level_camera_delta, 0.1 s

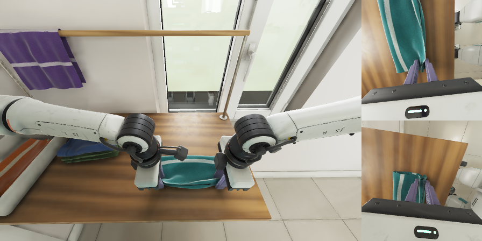R 128 454 204, -6 99 9, 1 9 -100, 24. L -69 454 205, 6 99 9, 2 9 -100, 22. Base. Head 0 42. Camera 469, 0 67 74, 100 0 0

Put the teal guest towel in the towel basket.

R501503503501500500494 L499502503501500500496 B500500500 E499500
